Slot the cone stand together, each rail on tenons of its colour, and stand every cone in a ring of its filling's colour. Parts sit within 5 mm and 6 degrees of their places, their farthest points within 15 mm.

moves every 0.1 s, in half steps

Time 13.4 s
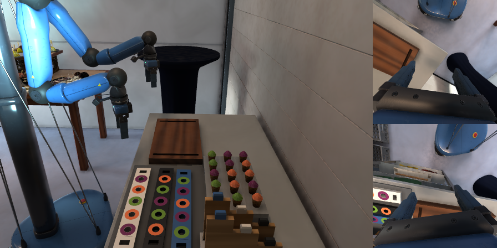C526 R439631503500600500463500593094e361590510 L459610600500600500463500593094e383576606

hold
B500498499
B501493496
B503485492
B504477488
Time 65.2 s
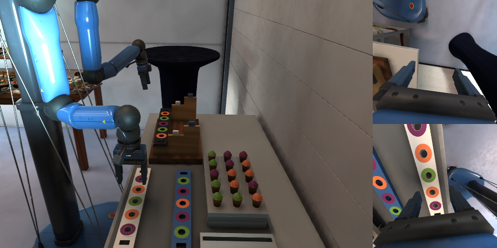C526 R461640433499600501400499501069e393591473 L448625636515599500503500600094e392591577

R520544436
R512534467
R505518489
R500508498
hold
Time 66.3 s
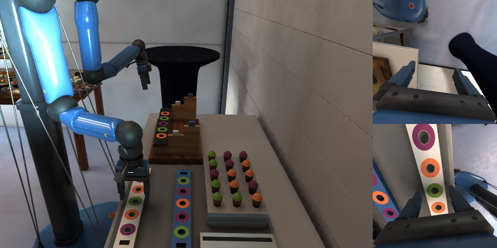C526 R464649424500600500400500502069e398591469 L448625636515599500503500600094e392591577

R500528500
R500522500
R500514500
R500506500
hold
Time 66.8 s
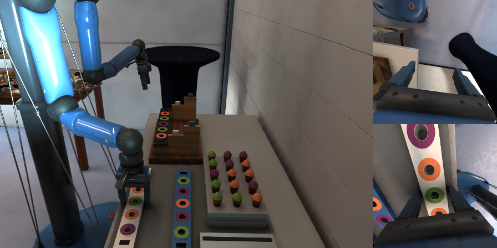C526 R464655424500600500400500502069e398591469 L448625636515599500503500600094e392591577

R500500500
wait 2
R500500500500500500460
R500500500500500500460
R500500500500500500460
R500498500500500500460
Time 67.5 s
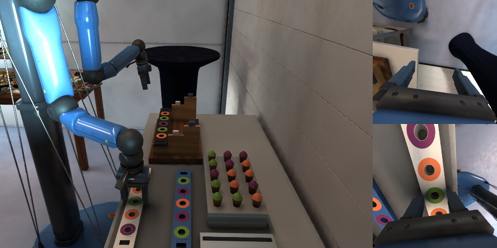C526 R464656424500600500400500502054e398591469 L448625636515599500503500600094e392591577

R500498500500500500490
R500498500500500500490
R500498500500500500490
R500494500
R500484502
R496458512
R495436526
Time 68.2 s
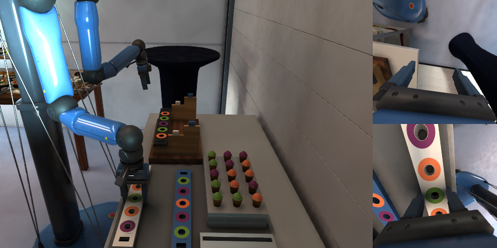C526 R464653424500600500400500502054e398591470 L448625636515599500503500600094e392591577

R491424555
R487426585
R487436605500500500500
R491446614500500498500
R499456619501500496500
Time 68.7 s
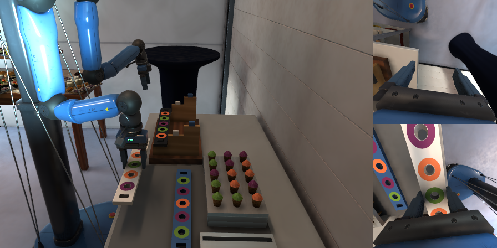C526 R461632448501600499400501502054e387591475 L448625636515599500503500600094e392591577

R505464622501498492500
R513468623503498492500
R520470624505500493500
R531472623507500493500
R537476622507498493500
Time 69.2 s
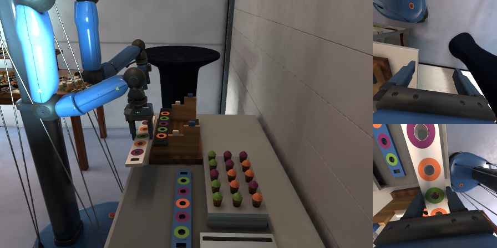C526 R465623481508600500400508501054e386591472 L448625636515599500503499600094e392591577

R543478620507498495500
R549478619
R558478616506500501500
R564478613
R569480608504498501500
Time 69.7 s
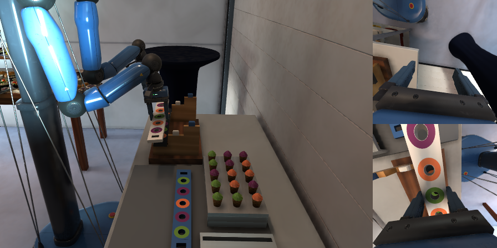C526 R479618513510599504400509501054e406590480 L448625636515599500503499600094e392591577

R572482602
R564488585497500508500
R552496565492500517500
R533512539494500513500
R516526518497500506500
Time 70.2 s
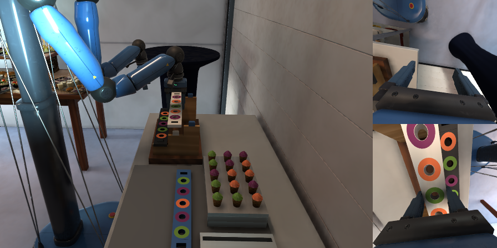C526 R494617533501600500400501500054e428581494 L448625637514599500503500600094e392591577

R505524505500500502500
R500514500
hold
R498502500
hold
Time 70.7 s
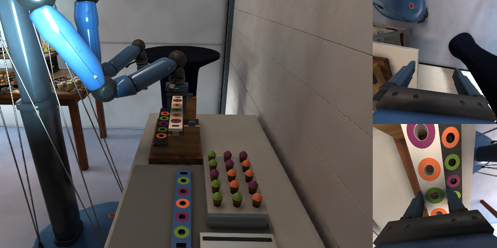C526 R495621534500600500400500500054e428581494 L448625636515599500503500600094e392591577

hold
R500502500
R500504500
R500510500
R500514500
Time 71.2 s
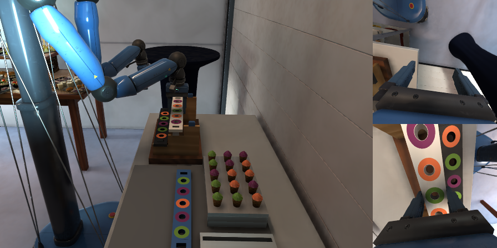C526 R495622534500600500400500500054e428581494 L448625636515599500503500600094e392591577

R500516500
R500516500
R500518500
R500522500
R498526500500500502500
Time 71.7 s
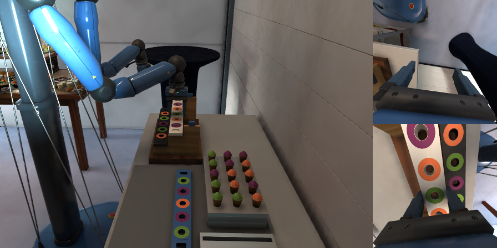C526 R495626534501600500400501500054e427582494 L447625636515599500503500600094e392591577

R498526500
R498528498
R498534498
R498534498
R498536498
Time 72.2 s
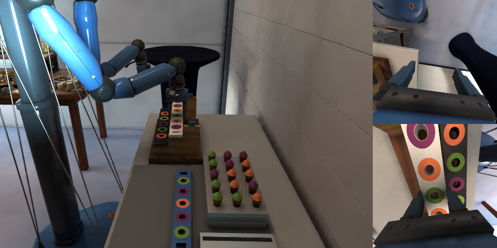C526 R495628534501600500400501500054e428581494 L447625636515599500503500600094e392591577

hold
R498534500
R498520500
R500506500
R500504500
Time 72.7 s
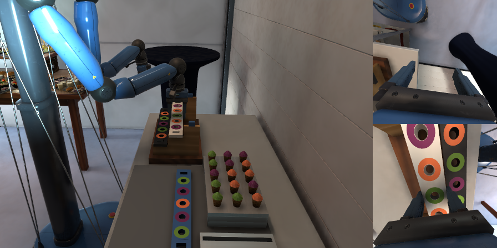C526 R495628534500600500400500500054e427582494 L448625636515599500503500600094e392591577

hold
hold
hold
R500500500500500500500
hold
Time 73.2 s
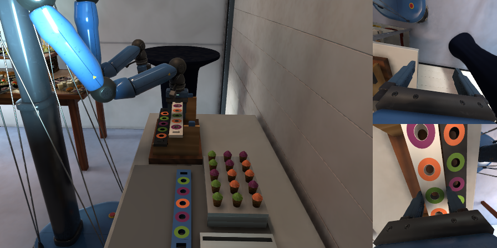C526 R495628534500600500400500500054e427582494 L448625636515599500503500600094e392591577

hold
hold
R500498500
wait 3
R500498500500500500515
R500500500
hold
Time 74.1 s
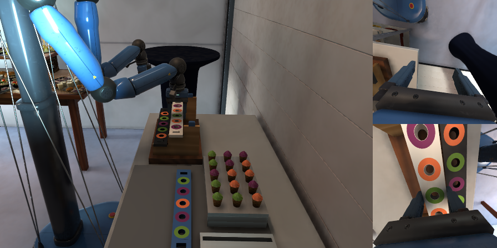C526 R495628534500600500400500500062e427581494 L448625636515599500503500600094e392591577

hold
hold
R500498500
R500492500
R497478494500500498500
R492462481503500494500
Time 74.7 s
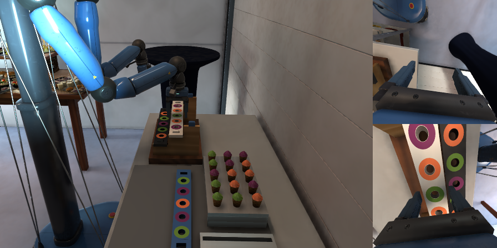C526 R495625534500600500400500500069e427582494 L448625636515599500503500600094e392591577

R482462451505500493500
R470472418505500491500
R465484393503500490500
R465494379
R470504373498502498500
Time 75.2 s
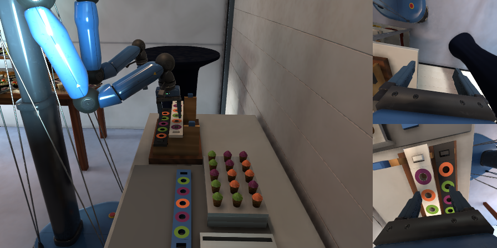C526 R488619511508600504400508500069e413588481 L448625636515599500503500600094e392591577

R478508370496502499500
R488512369494500501500
R496514370494500501500
R505516370
R511518368496502501500
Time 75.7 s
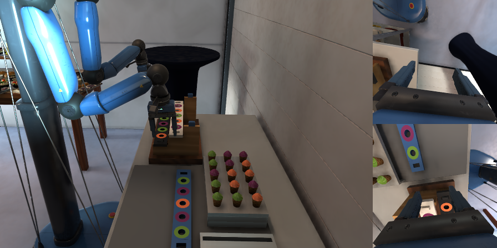C526 R485621479508600501400508500069e405590474 L448625637515599500503500600094e392591577

R519522369495502505500
R528526373497502510500
R536530378499500510500
R542536380499500508500
R547546387
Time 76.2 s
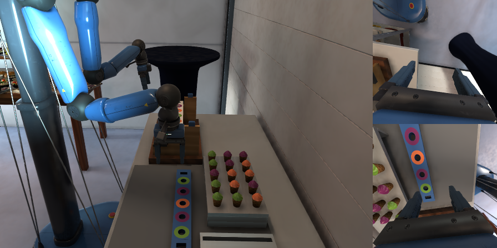C526 R493629442501600500400501501069e418587465 L448625636515599500503500600094e392591577

R550556395500502502500
R543566417
R529570445498500500500
R516558472
R507534489
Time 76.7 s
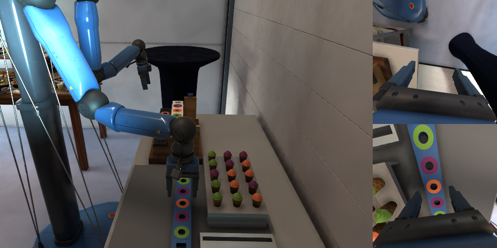C526 R502646422499600501400499502069e430581456 L448625636515599500503500600094e392591577

R502514498
R500504500
hold
hold
R500504500
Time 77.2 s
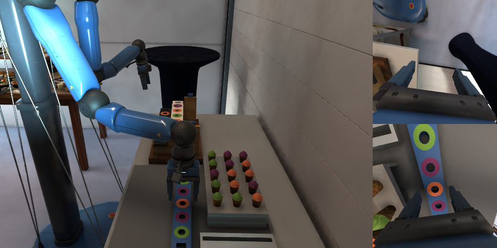C526 R503648422500600500400500502069e431581456 L448625636515599500503500600094e392591577

R500510500
R500520500
R498528500
R498528500
R500522500
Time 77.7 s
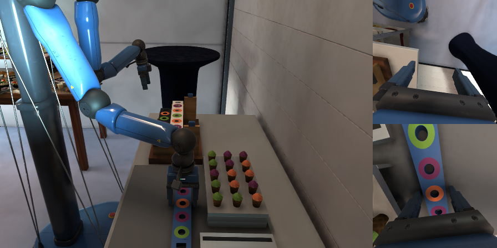C526 R502654422500600500400500502069e431580455 L448625636515599500503500600094e392591577

R500512498
R500506500
hold
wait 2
R500498500500500500460
R500500500500500500460
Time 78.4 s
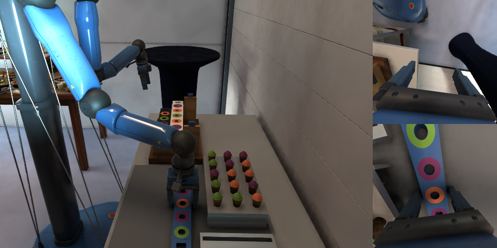C526 R502655422500600500400500502069e432580455 L448625636515599500503500600094e392591577

R500500500500500500460
hold
R500498500500500500460
R500498500500500500460
R500498500500500500490
R500498500500500500490
R500496500500500500490
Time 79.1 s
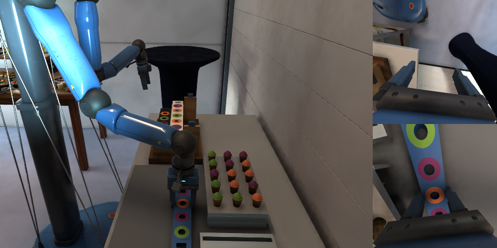C526 R503656422500600500400500502054e432580455 L448625636515599500503500600094e392591577

R500490500
R500470500
R504442502
R513416512
R525398523
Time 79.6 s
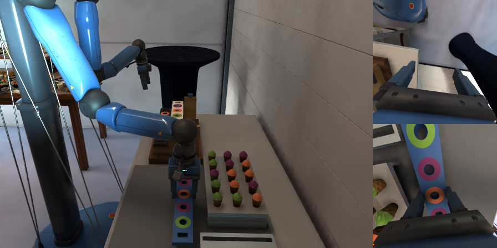C526 R504644423500600500400500502054e431581456 L448625636515599500503500600094e392591577

R540394537
R554400551
R565412563
R569424571
R568436583
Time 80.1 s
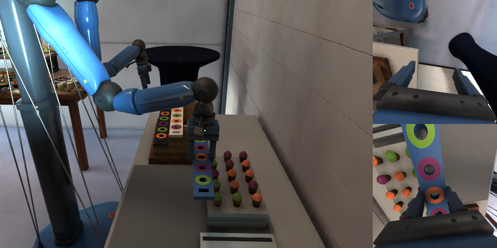C526 R519618438500600500400500502054e443574459 L448625636515599500503500600094e392591577

R567446593
R560456600
R553462608500498500500
R540470614
R527476618
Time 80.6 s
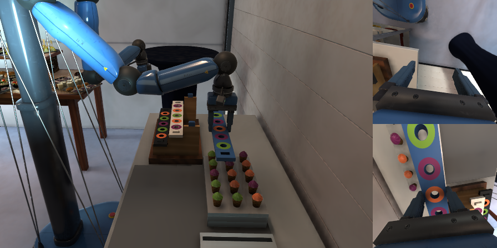C526 R535607466499600499400499501054e457564470 L448625636514599500503500600094e392591577

R513482623
R496486623
R480488622
R467490619502498498500
R455494615
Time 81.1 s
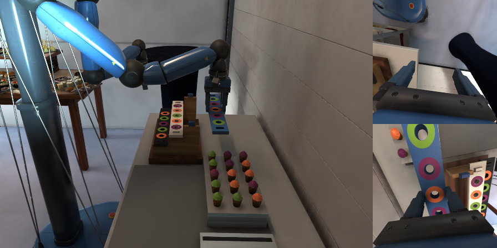C526 R532603500500600500400500501054e456564486 L448625636514599500503500600094e392591577

R443498612
R436502607
R431510600
R435518586
R447528564
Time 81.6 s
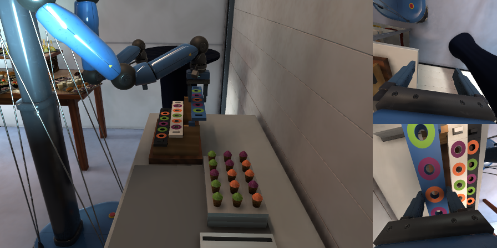C526 R515605529500600500400500500054e445570497 L448625636514599500503500600094e392591577

R465528540
R484520516
R496512501
hold
hold
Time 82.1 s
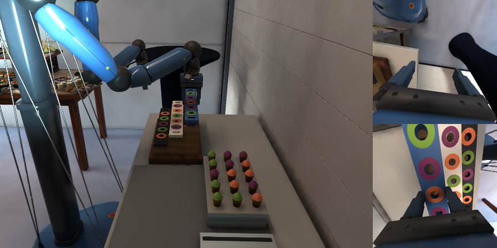C526 R510610534500600500400500500054e442572499 L448625636515599500503500600094e392591577

hold
hold
hold
R500502502
R502506502498498500500
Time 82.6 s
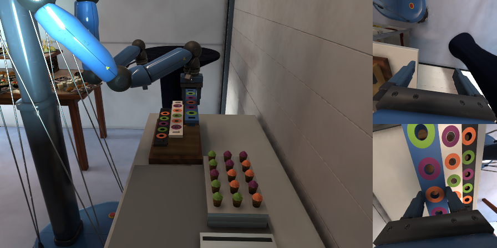C526 R511611534500600500400500500054e442572499 L448625636515599500503500600094e392591577

R502512500
R500516500500500500500
R498518500
R500520500
R498526500
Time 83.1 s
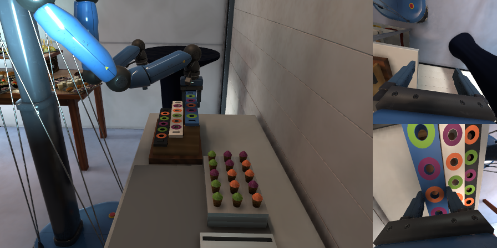C526 R511614534500600500400500500054e442572499 L447625636515599500503500600094e392591577

R498528500
R498528500
R498530498
R498534498
R498534498
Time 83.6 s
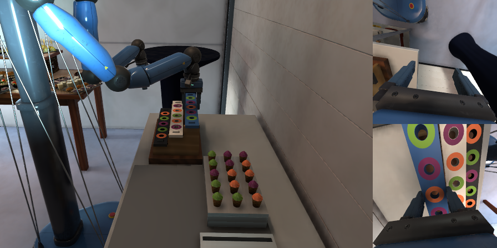C526 R511616534500600500400500500054e442572499 L447625636515599500503500600094e392591577

R498532498
R498530498
R498516498
R500504500
R500500500
hold
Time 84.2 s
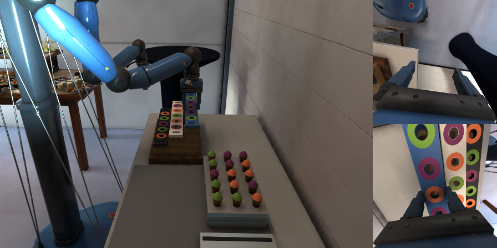C526 R511616534500600500400500500054e441573498 L448625636515599500503500600094e392591577

hold
hold
R500500500500500500514
hold
hold
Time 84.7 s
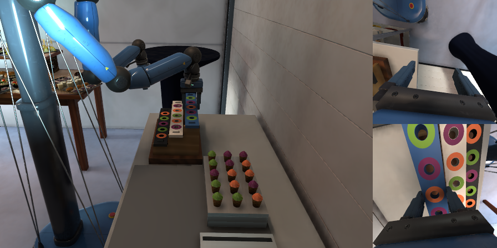C526 R511616534500600500400500500058e441573498 L448625636515599500503500600094e392591577

hold
hold
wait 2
R500494500
R500488498
R504478486
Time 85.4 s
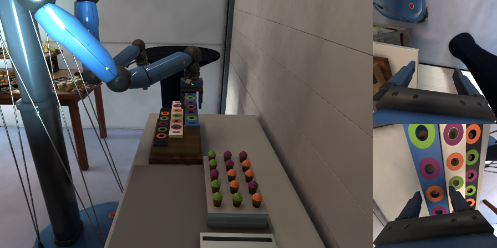C526 R511616534500600500400500500068e441573498 L448625636515599500503500600094e392591577

R510474469502504500500
R520478440504518501500
R530486411508534499500
R536492392512548498500
R539494384514556498500
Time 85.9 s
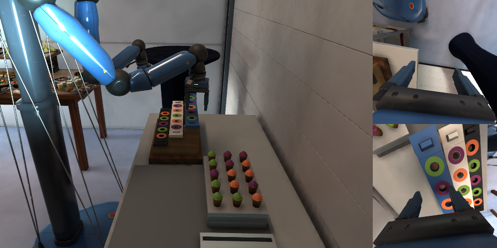C526 R517610516501600506403500523068e443574489 L448625637515599500503500600094e392591577

R541494386515562496500
R541496388513564492500
R538498392511566489500
R538498394511566489500
R540500392510564487500
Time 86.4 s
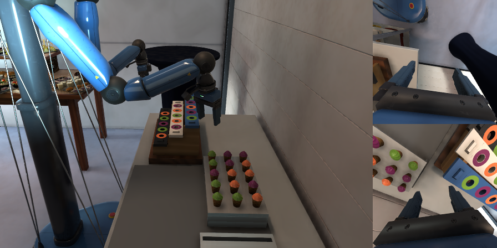C526 R528609485515598514434499575068e443576475 L448625636515599500503500600094e392591577

R542502388508564485500
R543510383506564485500
R542516378504562484500
R542528380502554486500
R538542390502546488500
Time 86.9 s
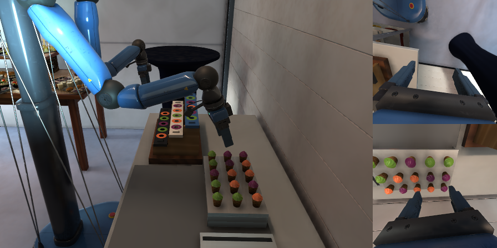C526 R540613452535594505487499599068e443575464 L448625636515599500503500600094e392591577

R529560415499530492500
R519570444499514496500
R510554473
R503530492
R500514502
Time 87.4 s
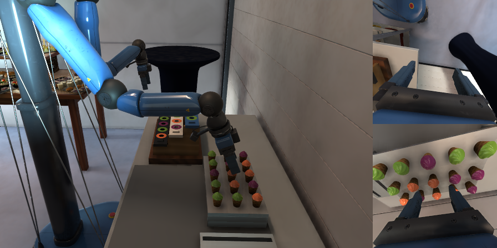C526 R545627438539592500502499600068e445573459 L448625636515599500503500600094e392591577

hold
R498500502
hold
R500500500500500500475
hold
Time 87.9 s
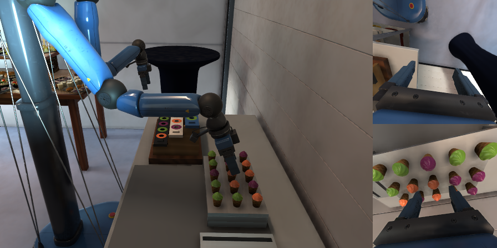C526 R545628438539592500502499600068e445573459 L448625636515599500503500600094e392591577

hold
hold
hold
hold
hold
R500504500
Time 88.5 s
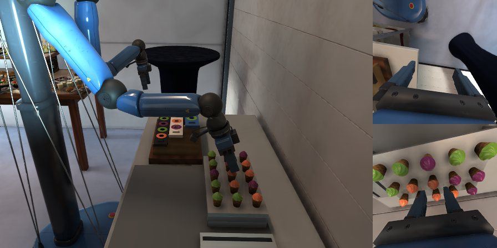C526 R545628439539592500502499600043e445573459 L448625636515599500503500600094e392591577

R500512500
R500528500
R500540500
R498538500
R498528498
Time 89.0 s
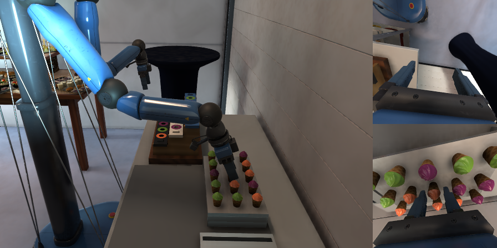C526 R545636439539592500502499600043e445573459 L448625636515599500503500600094e392591577

R500518498
R500508500
hold
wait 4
R498498500
hold
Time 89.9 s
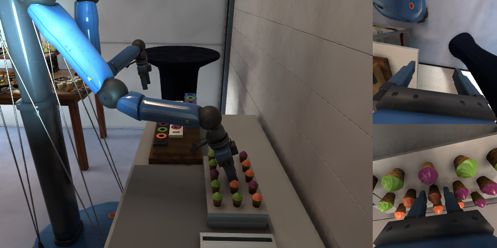C526 R545638438539592500502499600043e445573459 L448625636515599500503500600094e392591577

hold
hold
R500500500500500500490
hold
hold
hold
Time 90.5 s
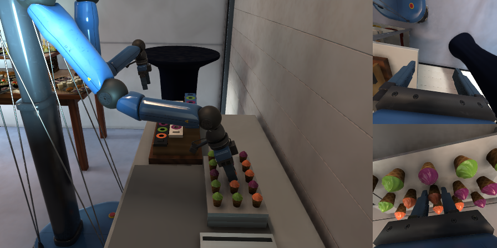C526 R544638438539592500502499600033e445573459 L448625636515599500503500600094e392591577

hold
hold
R500498500500500500497
hold
R500496502
R500494502
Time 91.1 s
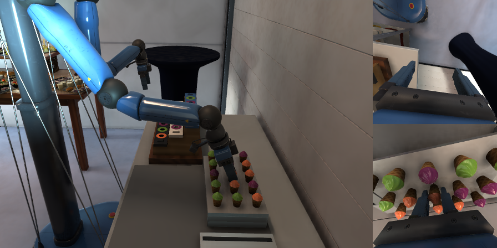C526 R544638438539592500502499600031e445573459 L448625636515599500503500600094e392591577

R500476502
R500450500
R498420502
R495394507
R487382525
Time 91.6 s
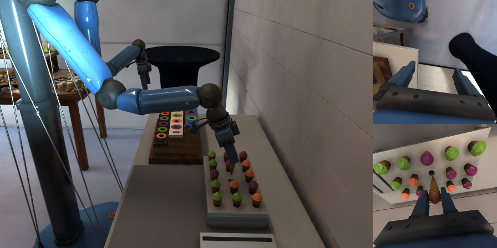C526 R544621439539592500502499600031e444574460 L448625636515599500503500600094e392591577

R476388549500498500500
R462406576500496500500
R452428595500494500500
R446446606500492500500
R443462614500490502500
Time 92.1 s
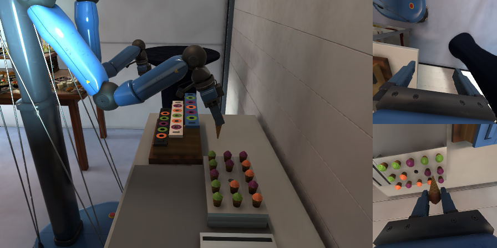C526 R532596463540592501497500600031e439578468 L448625636514599500503500600094e392591577

R441476617500488502500
R440484619502488500500
R440492619502488500500
R438496619500488502500
R438500619500486502500
